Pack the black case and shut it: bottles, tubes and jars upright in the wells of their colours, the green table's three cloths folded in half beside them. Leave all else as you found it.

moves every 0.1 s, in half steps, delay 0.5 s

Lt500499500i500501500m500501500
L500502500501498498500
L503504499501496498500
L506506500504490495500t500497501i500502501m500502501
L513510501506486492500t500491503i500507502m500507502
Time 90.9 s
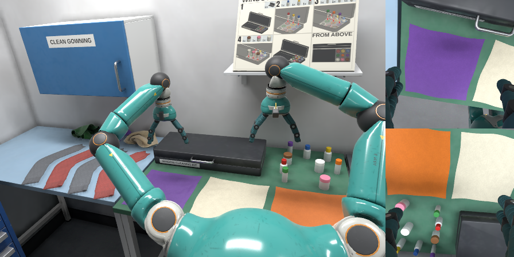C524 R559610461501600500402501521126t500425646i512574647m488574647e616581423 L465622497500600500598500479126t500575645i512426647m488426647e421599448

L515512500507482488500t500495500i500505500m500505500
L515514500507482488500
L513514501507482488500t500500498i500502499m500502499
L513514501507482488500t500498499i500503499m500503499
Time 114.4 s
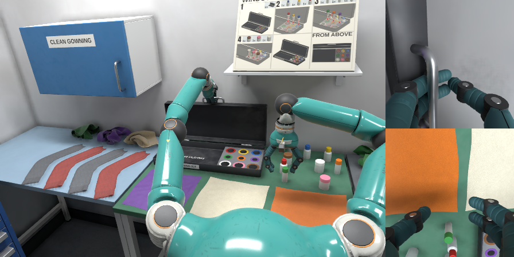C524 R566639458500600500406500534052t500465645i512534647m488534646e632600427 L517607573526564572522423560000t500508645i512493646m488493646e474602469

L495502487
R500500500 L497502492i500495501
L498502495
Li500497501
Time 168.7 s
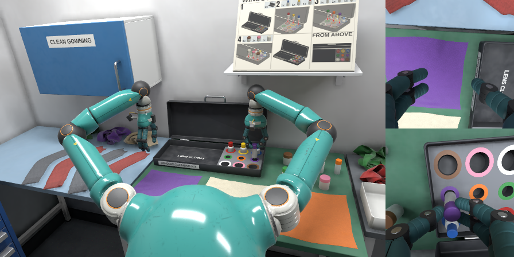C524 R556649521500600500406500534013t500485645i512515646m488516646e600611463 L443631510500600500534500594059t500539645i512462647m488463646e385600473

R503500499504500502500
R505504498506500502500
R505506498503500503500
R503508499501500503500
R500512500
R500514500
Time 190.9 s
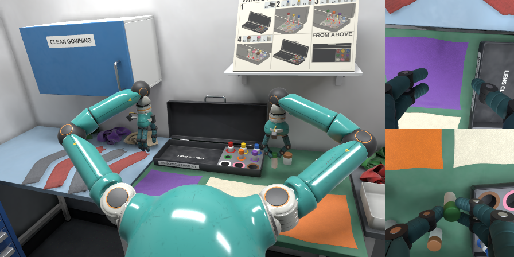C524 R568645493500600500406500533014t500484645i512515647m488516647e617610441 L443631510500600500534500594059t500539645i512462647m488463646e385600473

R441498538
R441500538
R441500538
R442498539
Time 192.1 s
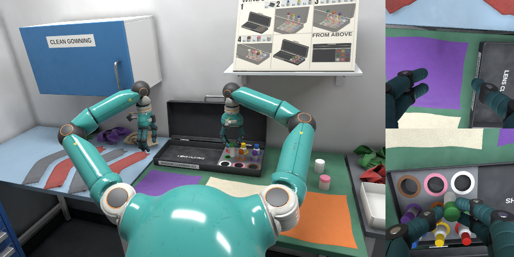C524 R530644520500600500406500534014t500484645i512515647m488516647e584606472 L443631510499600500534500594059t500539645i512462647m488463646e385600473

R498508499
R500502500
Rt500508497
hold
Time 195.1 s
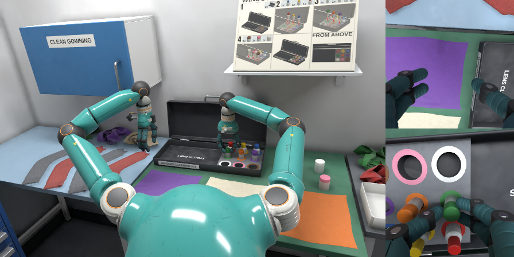C524 R527657530500600501406500533017t500483646i512517647m488517647e580612477 L443631510500600500534500594059t500539645i512462647m488463646e384600473

hold
hold
hold
R500490500
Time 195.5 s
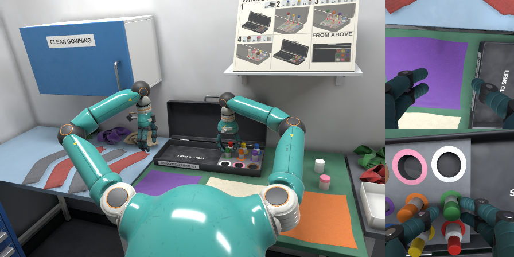C524 R527657530500600501406500533029t500476646i512522647m488522646e580612477 L443631510500600500534500594059t500539645i512462647m488463646e384600473

R502474501
R509454499500498500500
R521444496500496500500t500498500i500502500m500502500e504470486
R545460491500492500500
R568482488500486500500t500497500i500503500m500503500
R577498487500484500500i500503500m500503500
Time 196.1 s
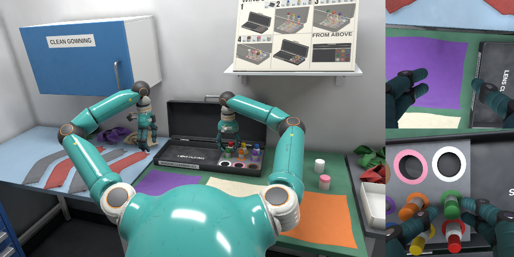C524 R527656530500600501406500533030t500476646i512523647m488523647e579612477 L443631510500600500534500594059t500539645i512462647m488463646e384600473

R580502486500486500500t500497500i500503500m500503500
R578502485500486500500t500497500i500503500m500503500
R576502484500484500500t500497500i500503500m500503500e546500469
R575500486498484499500t500497500i500503500m500503500
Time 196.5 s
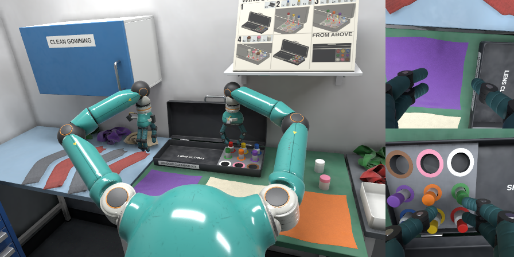C524 R535646529500600501404499529033t500474646i512525647m488524647e581607474 L443631510500600500534500594059t500539645i512462647m488463646e384600473

R577500487498486499500t500497500i500503500m500503500
R577502487501486498500t500497500i500503500m500503500
R578502485501486498500t500497500i500503500m500503500
R578502485500486500500t500497500i500503500m500503500
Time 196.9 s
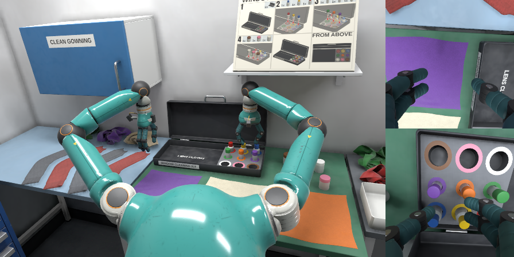C524 R552647526499600501402499517040t500471646i512528647m488528647e594610468 L443631510500600500534500594059t500539645i512462647m488463646e384600473

R577502487500484500500t500497500i500503500m500503500
R577504487499484497500t500497500i500503500m500504500e525502472
R573506487499486497500t500497500i500503500e522502473
R551518491500490500500e520504474
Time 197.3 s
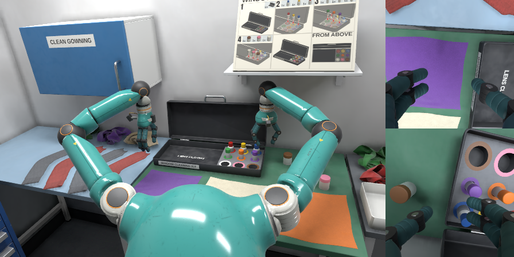C524 R569647523500600500400500506047t500467646i512531647m488531647e603611461 L443631510500600500534500594059t500539645i512462647m488463646e384600473

R528530495e515510485
R510528498
R502520501
hold
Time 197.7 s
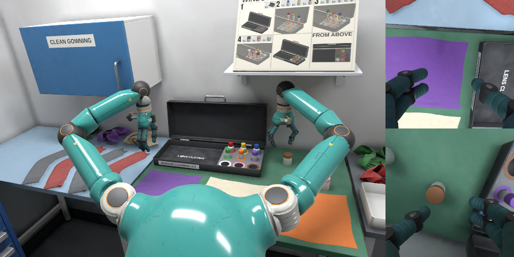C524 R588647520500600500400500493054t500464646i512535647m488535647e611613452 L443631510500600500534500594059t500539645i512462647m488463646e384600473

R500502500
hold
hold
R500504500
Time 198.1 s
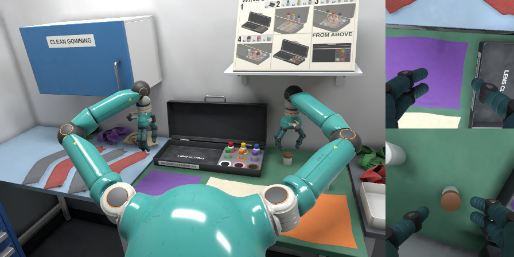C524 R592653519500600500400500491056t500463646i512536647m488536647e613614450 L443631510500600500534500594059t500539645i512462647m488463646e384600473

R500508500t500501500i500499500m500499500
R500516500t500505499i500497499m500497499
R497524501t500504500i500496500m500497500
R497526501t500503500i500498500
R500526500t500506499i500495500m500495500
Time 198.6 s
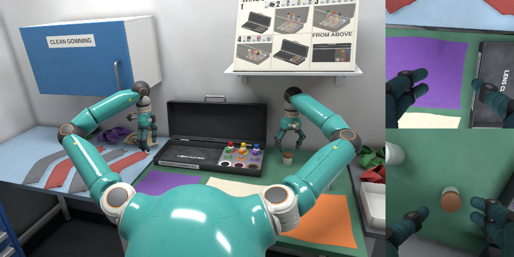C524 R592653519500600500400500491056t500463646i512536647m488536647e614615450 L443631510500600500534500594059t500539645i512462647m488463646e384600473

R500520500t500502500i500499500m500499500
R500514500t500505499i500496499m500497499
R500508500t500499500i500499500m500499500
R500506500
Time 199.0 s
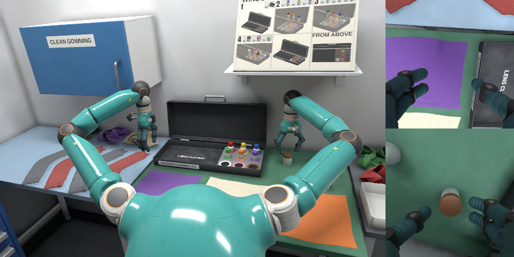C524 R592658519500600500400500491050t500466646i512533646m488534646e614616449 L443631510500600500534500594059t500539645i512462647m488463646e384600473

hold
hold
hold
Rt500504500i500495500m500496500
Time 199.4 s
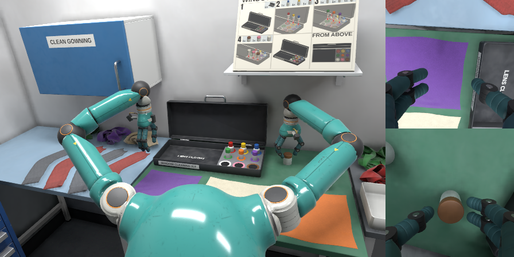C524 R592662519500600500400500491043t500471645i512530646m488531646e615618449 L443631510500600500534500594059t500539645i512462647m488463646e384600473

hold
Rt500504500i500495500m500496500
Rt500504500i500495500m500496500
Rt500504500i500495500m500496500
Rt500504500i500495500m500496500
Rt500504500i500495500m500496500
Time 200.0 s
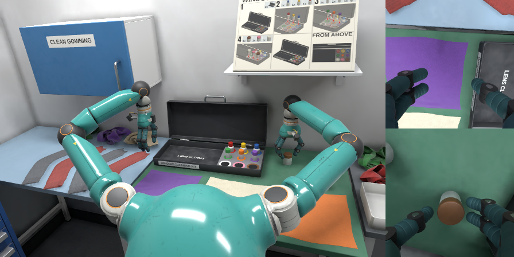C524 R592662519500600500400500491043t500469645i512529646m488530646e615618449 L443631510500600500534500594059t500539645i512462647m488463646e384600473

Rt500500501i500499500m500501500
Rt500503499i500498499m500498499
Rt500507498i500495498m500496499
Rt500509497i500493498m500494499
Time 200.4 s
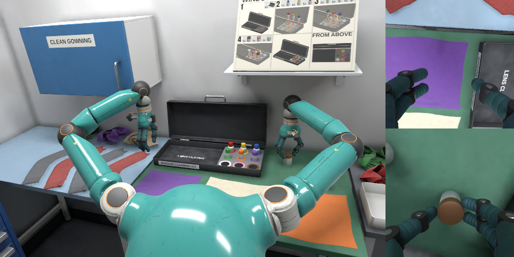C524 R592662519500600500400500491031t500475645i512522647m488524646e615618449 L443631510500600500534500594059t500539645i512462647m488463646e384600473

hold
Rt500508497i500493498m500493498
hold
Rt500508498
Rm500494499
hold
R500494500
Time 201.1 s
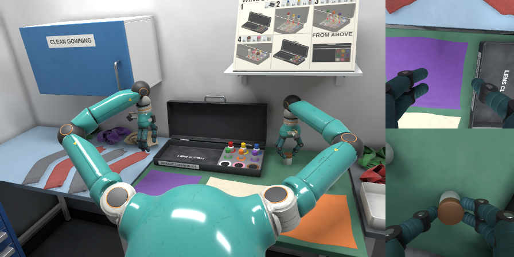C524 R592662519500600500400500491029t500477645i512521646m488523646e615618449 L443631510500600500534500594059t500539645i512462647m488463646e384600473

R500486500
R498470499
R498450499
R489444495
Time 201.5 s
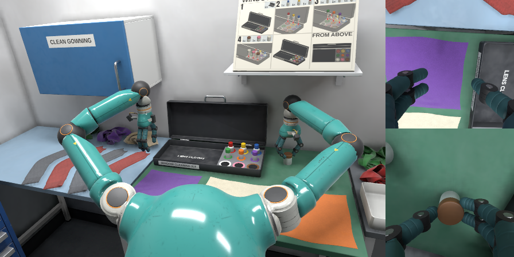C524 R592662519500600500400500491028t500476645i512521646m488523646e615618449 L443631510500600500534500594059t500539645i512462647m488463646e384600473

R471452486e492476499
R456470475
R448486469
R444496468
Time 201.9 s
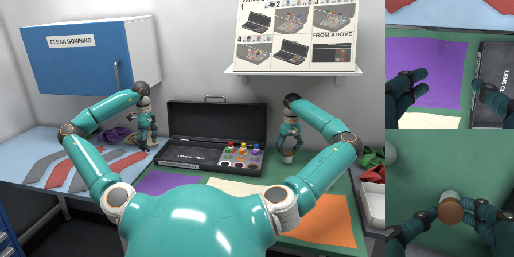C524 R592657519500600500400500491028t500477645i512521646m488523647e614616450 L443631510499600500534500594059t500539645i512462647m488463646e384600473

R443498470
R442496473
R438498476
R436500482
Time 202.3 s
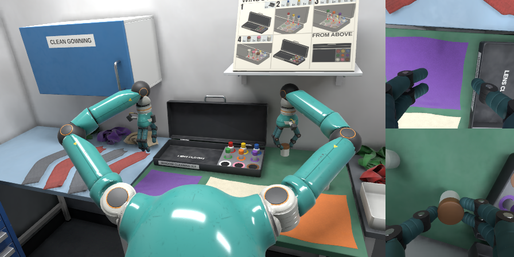C524 R586649516500600500400500491028t500477645i512521646m488523647e613612449 L443632510500600500534500594059t500539645i512462647m488463646e384600473

R437500491
R434500496e476490527
R434502498e473488528
R447510497e476494525
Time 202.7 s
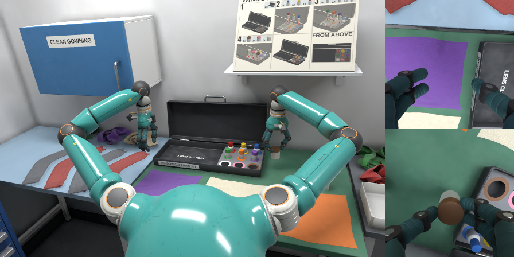C524 R574648510500600500400500491028t500477645i512521646m488523647e613612449 L443631510500600500534500594059t500539645i512462647m488463646e384600473

R468522498e490504513
R485526500
R496520500
R500510500
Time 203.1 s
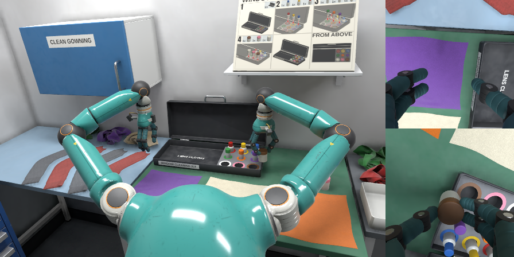C524 R557648507500600500400500491028t500477645i512521646m488523647e607610455 L443631510499600500534500594059t500539645i512462647m488463646e384600473

hold
R500500500
R500500500500498500500
hold
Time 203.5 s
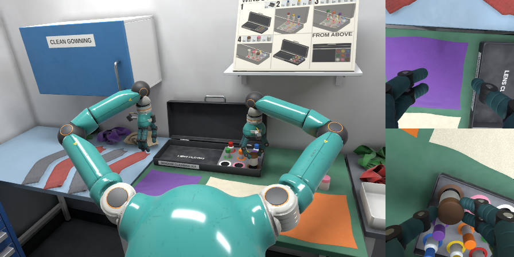C524 R551652506500600500400500491028t500477645i512521646m488523647e606611457 L443631510499600500534500594059t500539645i512462647m488463646e384600473

hold
R501502503502500501500
R501504503
R500506500501500503500
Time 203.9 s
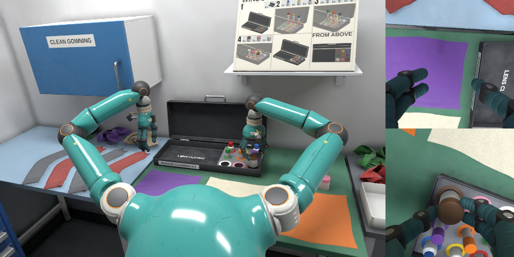C524 R551653506500600500400500491028t500477645i512521646m488523647e606611457 L443631510500600500534500594059t500539645i512462647m488463646e384600473

R500508500
R500512500
R500514500
R500514500
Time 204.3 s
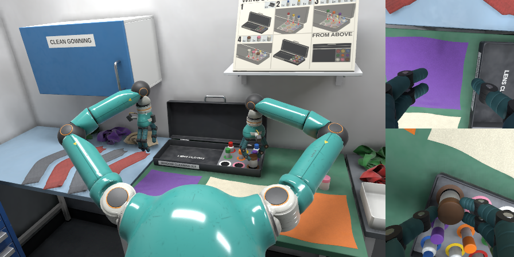C524 R551654507500600501400500490028t500477645i512521646m488523647e606611457 L443631510500600500534500594059t500539645i512462647m488463646e384600473

R500514500
R500516500
R500516500
R500514500
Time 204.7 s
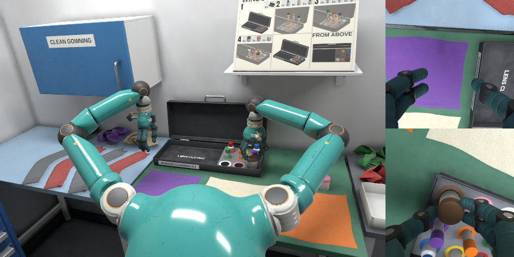C524 R551656507498600501401499490028t500477645i512521646m488523647e607613457 L443631510500600500534500594059t500539645i512462647m488463646e384600473

R500510500
hold
hold
Rt500504499i500497499m500497499
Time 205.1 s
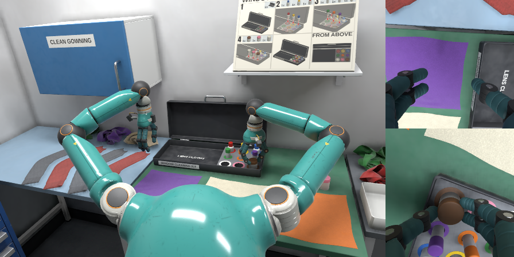C524 R551659507499600501400499490028t500477645i512521646m488523647e608614457 L443631510500600500534500594059t500539645i512462647m488463646e384600473

Rt500501500i500499500m500499500
Rt500498500i500502500m500502500
Rt500497500i500503500m500503500
Rt500496500i500504500m500504500
Rt500494500i500507500m500506500
hold
Rm500503500
Rt500497500
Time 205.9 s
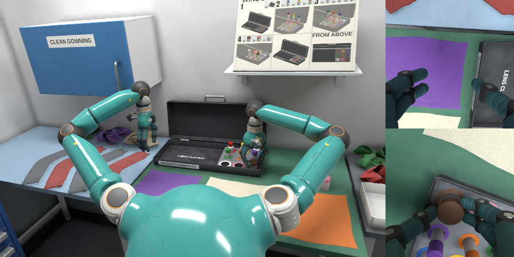C524 R551661507498600501400499490031t500475645i512522647m488524647e608614457 L443631510500600500534500594059t500539645i512462647m488463646e384600473

Rt500497500
Rt500496501
hold
Rt500496501
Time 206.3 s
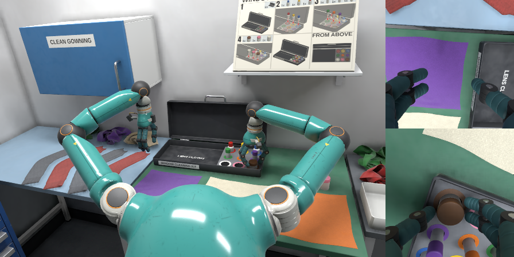C524 R551661507498600501401499490041t500471645i512529647m488529647e608614457 L443631510500600500534500594059t500539645i512462647m488463646e384600473

hold
hold
Rt500496500
R500496500
R500486500
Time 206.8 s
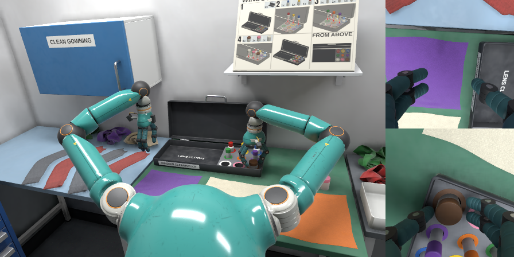C524 R551661507498600501401499490044t500469645i512530647m488530647e608614457 L443631510500600500534500594059t500539645i512462647m488463646e384600473

R506470496
R517452490t500501500
R535454480t500501500i500501500m500501500e514480473
R554474471e530488454
R566494463i500502500m500502500
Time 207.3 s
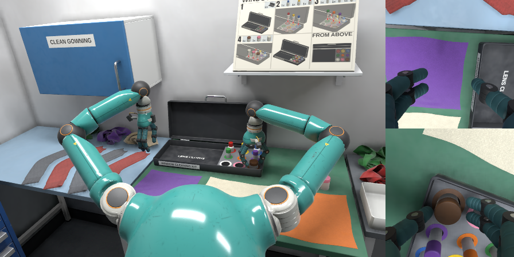C524 R551659507499600501400499490047t500466645i512530647m488530647e608614457 L443631510500600500534500594059t500539645i512462647m488463646e384600473

R569500460499500497500
R568500462t500499500i500502500m500502500
R568500462
R568502462i500502500
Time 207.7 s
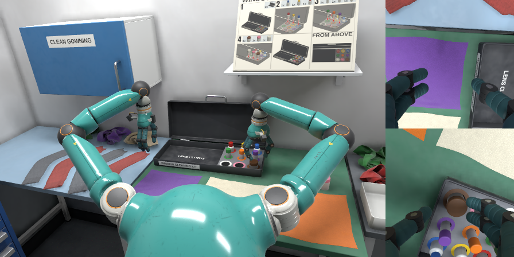C524 R558651503499600501400499490047t500467645i512531647m488531647e612611451 L443631510500600500534500594059t500539645i512462647m488463646e384600473

R568502462i500501500m500501500
R568500462t500499500i500502500m500502500
R567500461i500501500
R567500461t500498500i500502500
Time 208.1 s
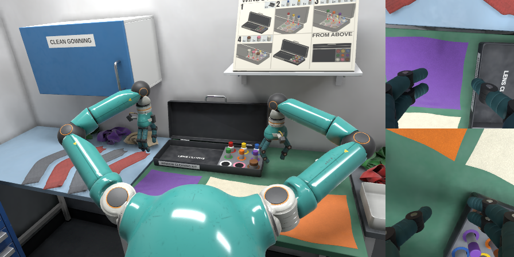C524 R572651495499600501400500490049t500466645i512532647m488532647e618612441 L443632510500600500534500594059t500539645i512462647m488463646e384600473

R568500462
R568500462t500498500m500501500
R568500462i500501500
R563502464i500501500m500502500
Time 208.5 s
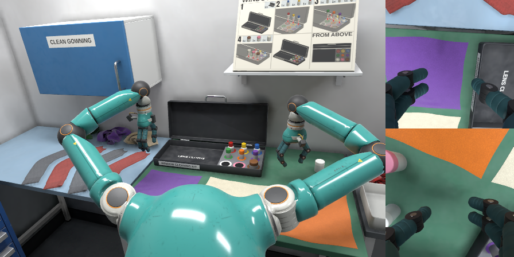C524 R587651487499600501400499490051t500466645i512534647m488534647e624614426 L443631510500600500534500594059t500539645i512462647m488463646e384600473

R551504472499502497500t500499500
R534508482i500501500e501508477
R517512492498500499500
R505512498
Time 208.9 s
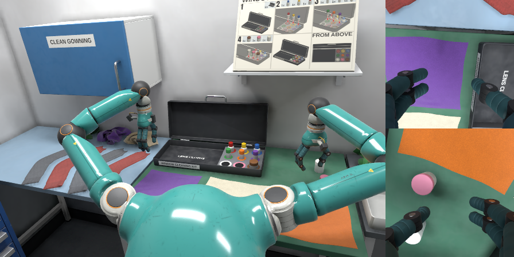C524 R602651478499600501400499490054t500464645i512535647m488535647e627615411 L443631510500600500534500594059t500539645i512462647m488463646e384600473

hold
hold
hold
R500504500m500499500
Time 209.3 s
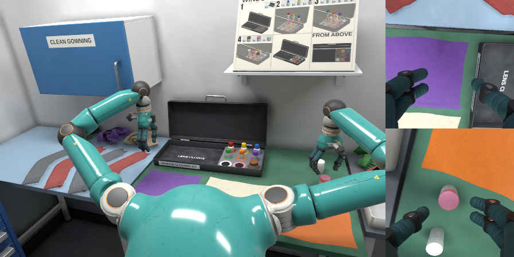C524 R612653473500600500400500491056t500463645i512536646m488536647e627616402 L443632510500600500534500594059t500539645i512462647m488463646e384600473

R500508500
R500516500t500504500i500497500m500497500
R500522500t500503500m500497500
R500524500i500498500
R498524499t500506499i500495499m500495499
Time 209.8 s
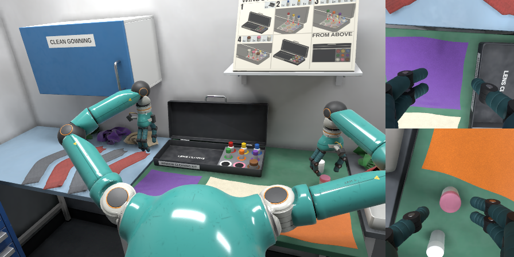C524 R613654472500600500400500491056t500463645i512536646m488536647e628616401 L443631510500600500534500594059t500539645i512462647m488463646e384600473

R498520499t500501500i500499500m500499500
R500514500t500504500i500497500m500497500
R502508501t500501500i500499500m500499500
R502504501t500504500i500497500m500496500
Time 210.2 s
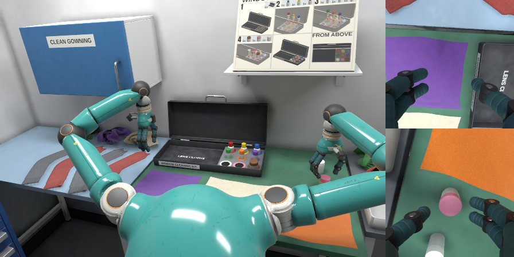C524 R613658472500600500400500491051t500465645i512534647m488534647e627617400 L443631510500600500534500594059t500539645i512462647m488463646e384600473

R500502500t500499500i500500501m500500501
Rm500501500
Ri500501500
hold
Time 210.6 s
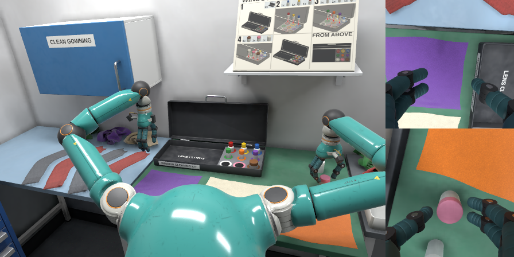C524 R612661472500600500400500491046t500468645i512532646m488531646e627617400 L443631510500600500534500594059t500539645i512462647m488463646e384600473

Rt500504501i500495500m500495500
Rt500504500i500495500m500495500
Rt500505500i500495500m500495500
Rt500505500i500495500m500495500
Rt500505500i500495500m500495500
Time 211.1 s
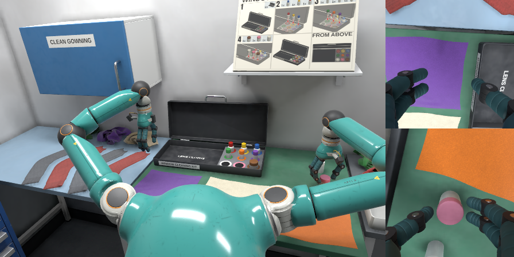C524 R613662472500600500400500491045t500469645i512531647m488531647e627617400 L443631510500600500534500594059t500539645i512462647m488463646e384600473

Rt500505500i500495500m500495500
Rt500500499i500495500m500500499
Rt500502499i500499499m500499499
Rt500506499i500497499m500496499
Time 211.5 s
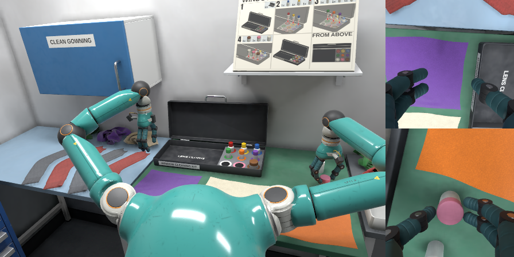C524 R613662472500600500400500491036t500473645i512526647m488526646e627617400 L443631510500600500534500594059t500539645i512462647m488463646e384600473

Rt500509498i500495498m500494499
Rt500507498i500496499m500495499
Ri500495499
hold
